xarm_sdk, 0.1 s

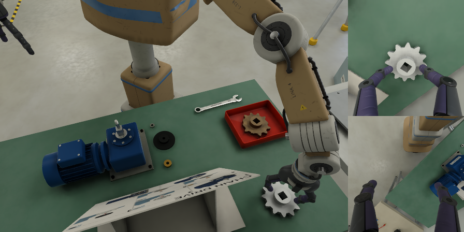R 362 -190 339, 0 0 -100, 0 100 0, 126, tips 0 -74 146, 0 74 147. L 248 704 45, 0 -1 -100, -7 100 -1, 58, tips 0 38 146, 0 -37 147. Base. Camera 604 595 718, -51 -38 -77, -54 84 -6
right.set_servo_cartesian([362.5, -189.5, 339.5, -180.0, -0.1, 180.0])
right.set_gripper_position(850)
right.move_thumb(0.0, -74.4, 146.1)
right.move_index(0.0, 73.7, 146.7)
left.set_servo_cartesian([248.1, 704.5, 44.8, -179.7, -0.2, -176.0])
left.set_gripper_position(394)
left.move_thumb(0.0, 37.6, 146.0)
left.move_index(0.0, -37.3, 146.6)
base.move(0.0, 0.0, 0.0)

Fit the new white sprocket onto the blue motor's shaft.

right.set_servo_cartesian([362.4, -189.6, 339.4, -180.0, 0.0, 180.0])
right.move_index(0.0, 73.6, 146.8)
left.set_servo_cartesian([248.3, 705.1, 33.4, -179.8, 0.0, -176.1])
left.move_thumb(0.0, 37.5, 145.9)
left.move_index(0.0, -37.5, 146.5)
